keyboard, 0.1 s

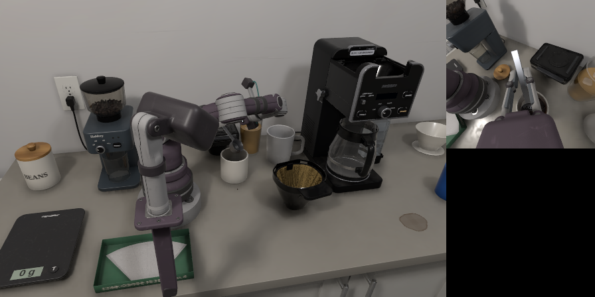R -1 419 813, -74 48 47, 54 0 84, 11. Camera 601, 0 53 85, 100 0 0

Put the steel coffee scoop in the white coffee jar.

> f9 x10
